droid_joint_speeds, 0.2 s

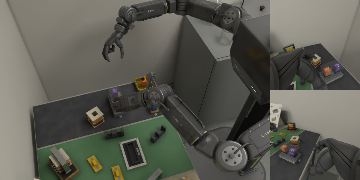R joints 36 70 -30 92 -85 54 -161, 553 -358 149, 2 56 -83, 100 -3 0, 50, tips 12 7 104, 20 70 105, 5 70 105, -8 34 56, -18 33 50. L joints 71 16 -73 90 44 -57 86, 579 -114 157, -2 -60 -80, -100 4 -1, 81, tips 13 7 104, 17 -86 105, 3 -86 106, -10 -86 102, -23 -85 87. Torso joints 731. Base. Camera 750 526 1048, -19 -59 -78, -95 32 -1

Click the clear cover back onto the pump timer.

[0.00, 0.00, 0.00, -0.01, 0.00, 0.00, -0.01, 0.38, 0.000, 0.000, 0.000, 0.000, 0.000, 0.000, 0.000, 0.000, 0.000, 0.000, 0.000, 0.000, 0.000, 0.000, 0.000, -0.01, 0.11, 0.04, 0.13, 0.04, -0.04, -0.01, 0.00, 0.000, 0.000, 0.000, 0.000, 0.000, 0.000, 0.000, 0.000, 0.000, 0.000, 0.000, 0.000, 0.000, 0.000, 0.000, 0.000, 0.000, 0.000, 0.00]
